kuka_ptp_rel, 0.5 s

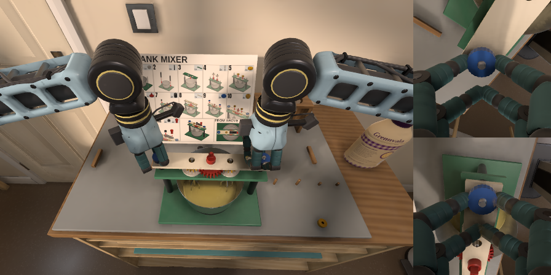R joints 95 43 -84 121 98 -96 -107, 378 -111 1056, 0 1 -100, -100 -9 0, 20, tips 19 -17 129, 19 19 130, -19 4 125, -19 -5 125. L joints 95 46 -83 123 98 -97 110, 375 125 1057, 0 1 -100, -85 -53 0, 20, tips 19 18 129, 19 -19 131, -19 -4 125, -19 4 125. Torso joints 731. Base. Head 0 50. Camera 131 0 1427, 64 0 -77, 0 -100 0

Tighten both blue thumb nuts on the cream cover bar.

R: PTP_REL {A1 0.88, A2 -0.24, A3 -1.33, A4 -1.24, A5 -0.03, A6 0.66, A7 18.46}
R: GRIP(5.4)
L: PTP_REL {A1 -1.16, A2 0.03, A3 0.81, A4 -0.83, A5 -0.96, A6 -0.52, A7 -19.88}
L: GRIP(5.5)
SET_torso({t1 1.5})
